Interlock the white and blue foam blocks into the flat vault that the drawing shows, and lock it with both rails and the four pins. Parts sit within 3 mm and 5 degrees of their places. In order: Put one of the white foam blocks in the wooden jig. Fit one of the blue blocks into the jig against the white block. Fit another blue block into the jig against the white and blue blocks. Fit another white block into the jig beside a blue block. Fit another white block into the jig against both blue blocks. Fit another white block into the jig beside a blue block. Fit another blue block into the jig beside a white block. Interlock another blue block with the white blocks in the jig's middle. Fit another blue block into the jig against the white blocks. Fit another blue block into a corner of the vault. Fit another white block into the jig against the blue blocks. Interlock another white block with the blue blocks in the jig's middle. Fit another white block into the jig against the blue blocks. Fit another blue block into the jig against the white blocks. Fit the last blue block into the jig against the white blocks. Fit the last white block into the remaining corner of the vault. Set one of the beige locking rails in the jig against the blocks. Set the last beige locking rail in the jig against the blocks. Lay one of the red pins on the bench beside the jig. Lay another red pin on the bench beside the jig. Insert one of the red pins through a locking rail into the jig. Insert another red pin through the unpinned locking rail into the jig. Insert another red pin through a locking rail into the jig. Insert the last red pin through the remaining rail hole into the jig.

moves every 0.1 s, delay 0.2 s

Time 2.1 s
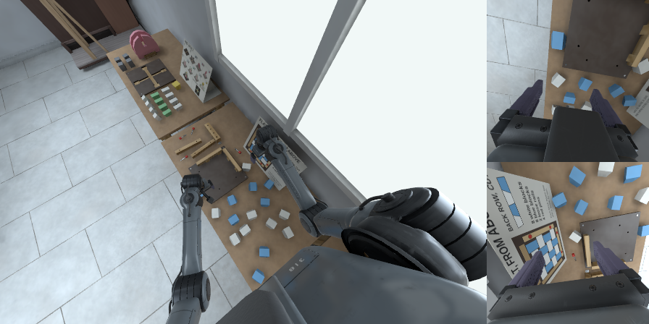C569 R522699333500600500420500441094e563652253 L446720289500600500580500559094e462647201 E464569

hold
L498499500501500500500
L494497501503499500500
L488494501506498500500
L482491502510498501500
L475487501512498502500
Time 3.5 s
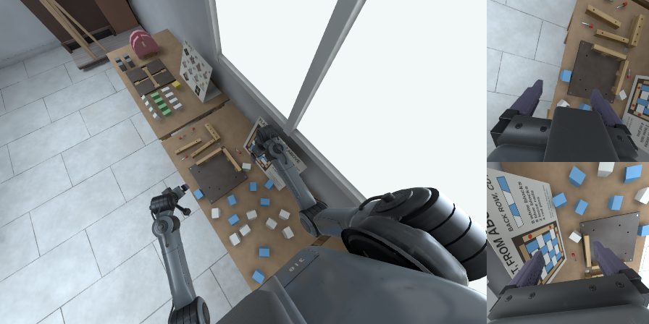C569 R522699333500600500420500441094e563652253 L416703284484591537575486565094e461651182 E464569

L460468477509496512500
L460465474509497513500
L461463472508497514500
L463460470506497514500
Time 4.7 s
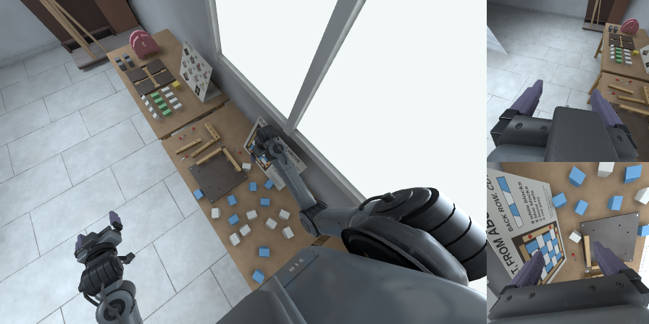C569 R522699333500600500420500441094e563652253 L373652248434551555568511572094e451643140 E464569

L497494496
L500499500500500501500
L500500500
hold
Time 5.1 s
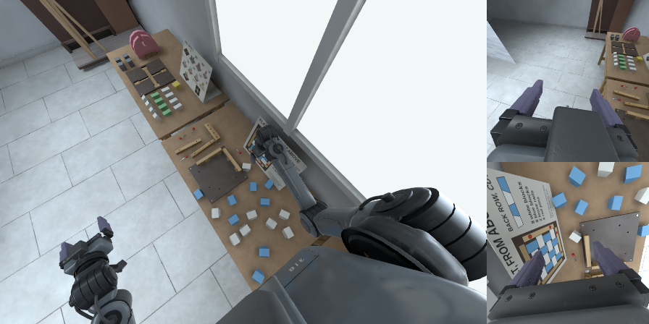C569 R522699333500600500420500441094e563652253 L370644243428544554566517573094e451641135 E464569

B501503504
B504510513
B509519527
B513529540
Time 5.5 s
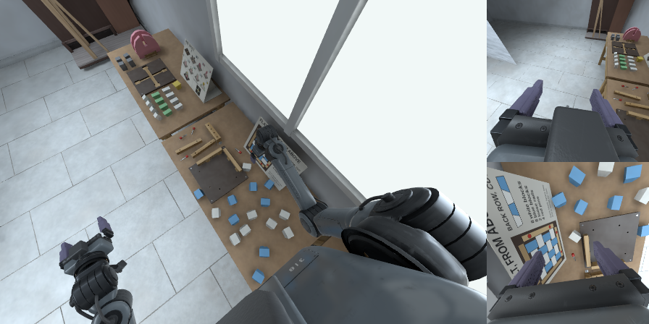C569 R523699334500600500419500441094e564652254 L371645244428544554566517573094e452641136 E464569

B515538551
B517545560
B519550567
B520554572
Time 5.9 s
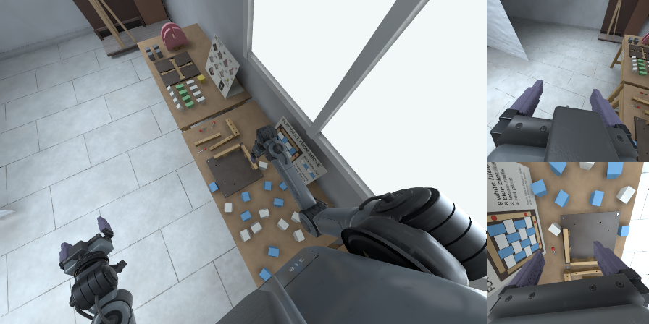C569 R518696334500600500420500440094e559648253 L366641243428544554566517573094e447638135 E464569

B517556574
B516556574
B517553571
B518548566
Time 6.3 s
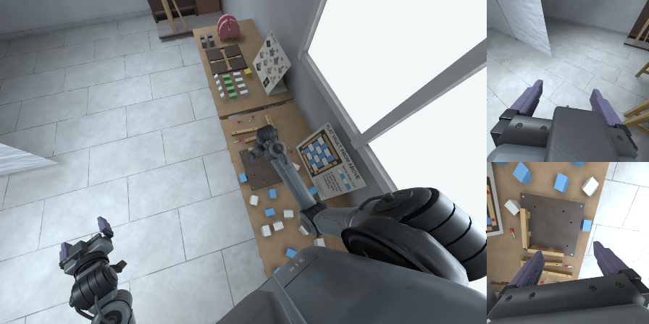C569 R516697336500600500421500438094e564649256 L367642241427543553564517575094e452639138 E464569

B517542557
B514535548
B511527537
B507518524
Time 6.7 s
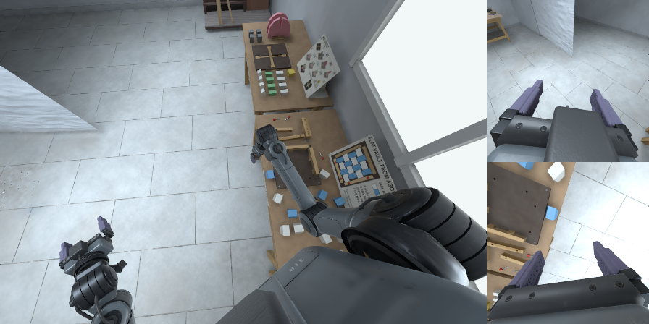C569 R518698334500600500420500440094e564651254 L367643242428544554565517574094e450640137 E464569

B503508511
hold
hold
hold
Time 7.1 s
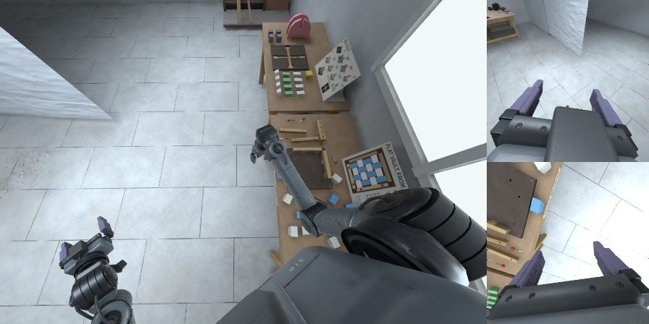C569 R517698336500600500420500440094e560651256 L366643244428544554566517573094e448640137 E464569

hold
hold
hold
R500502500 L500502500
R500507500e500507500 L500507500e500507500
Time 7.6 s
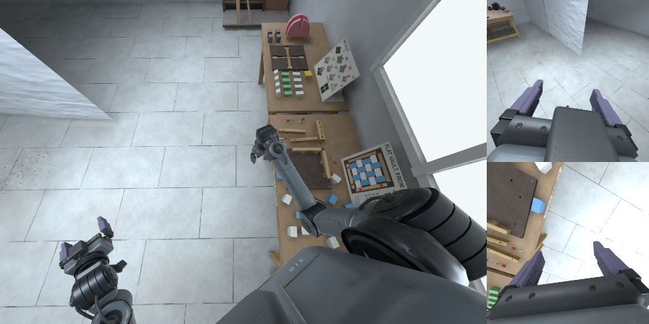C569 R517698336500600500420500440094e559651256 L366643244428544554565517574094e448640138 E464569

R500513500e500514500 L500513500e500514500
R500517500e500519500 L500518500e499519500
R500521500e500520500 L500521500e500520500
R500526500e500521500 L500526500e502521500
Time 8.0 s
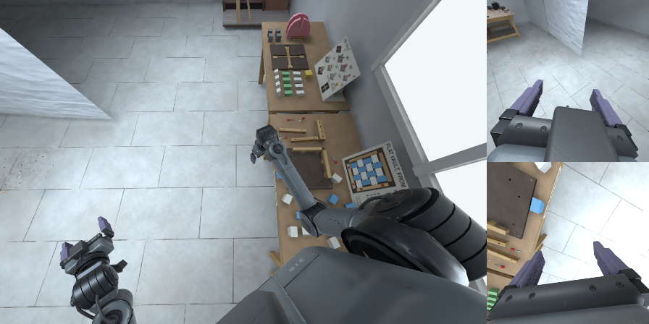C568 R523699338500600500419500441094e564651257 L371644248429544555566517573094e451640140 E464569

R500525500e500520500 L500525500e502521500
R500521500e500520500 L500522500e501520500
R500518500e500520500 L500518500e500520500
R500519500e500520500 L500519500e499520500
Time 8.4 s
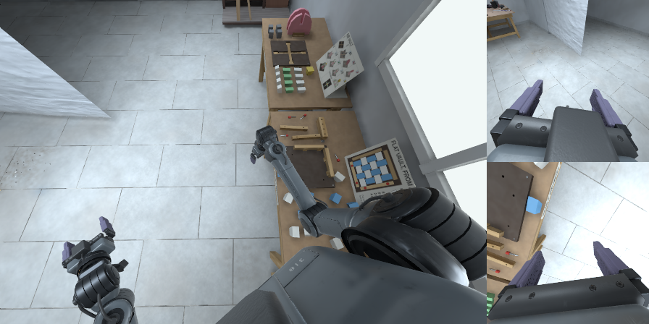C569 R527700336500600500419500442094e567650256 L374645248429544555567517572094e454640139 E464569

R500521500e500520500 L500520500e500520500
R500520500e500520500 L500519500e500520500
R500519500e500520500 L500519499e500520500
R500520500e500520500 L500520500e500520500
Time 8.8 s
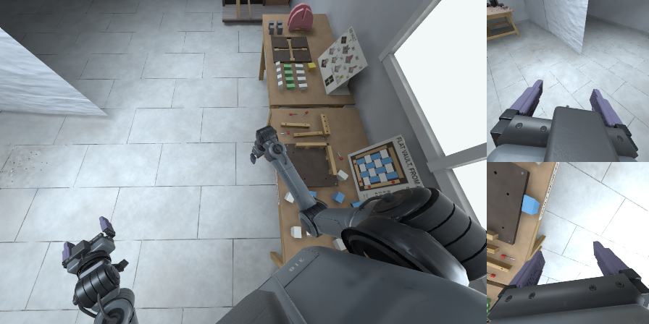C569 R523701336500600500420500440094e565652256 L372646245428544554565517574094e454641138 E464569

R500521500e500520500 L500521500e500520500
R500520500e500520500 L500521500e500520500
R500519500e500520500 L500520500e500520500
R500519500e500520500 L500519500e500520500
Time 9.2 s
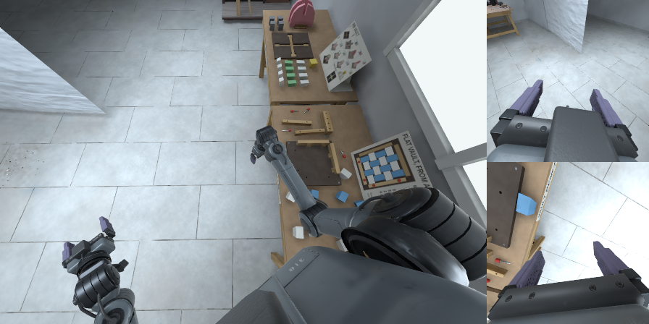C569 R526704333500600500419500441094e567654252 L373649243429544555566517573094e454644135 E464569

R500519500e500520500 L500519500e499520500
R500519500e500520500 L500519500e499520500
R500520500e500520500 L500519500e500520500
R500518500e500520500 L500517500e499520500
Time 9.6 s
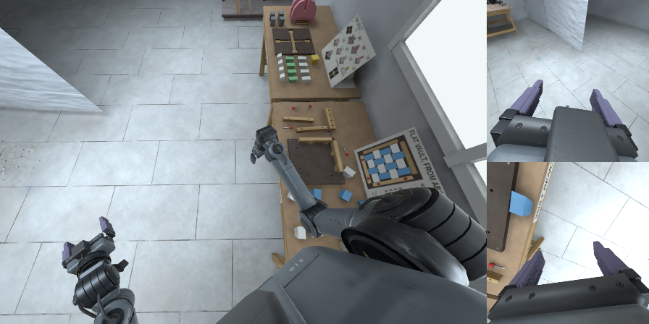C569 R519700336500600500420500440094e561651256 L368645245428544554566517573094e450640138 E464569

R500513500e500519500 L500513500e498519500
R500507500e500512500 L499507500e498512500
hold
hold
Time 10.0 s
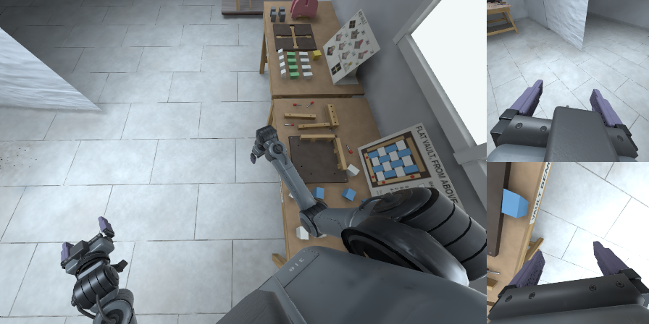C569 R524702334500600500419500441094e565654253 L372647244428544555566517573094e453643136 E464569

hold
hold
hold
R508501499500500500469
R519502499500499500500
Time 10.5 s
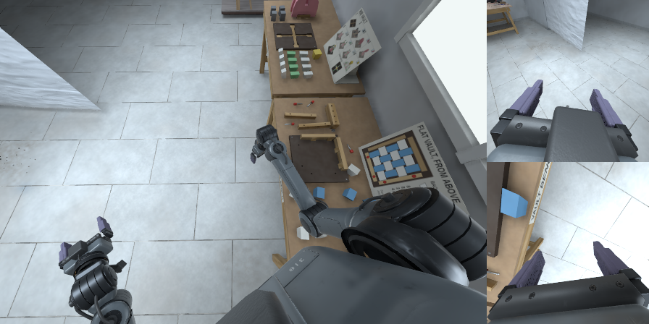C569 R524700334500600500419500441094e565653253 L372645244428544555566517573094e452642136 E464569

R533504498
R544505497500498500500
R553506496500498500500
R559506496500498500500
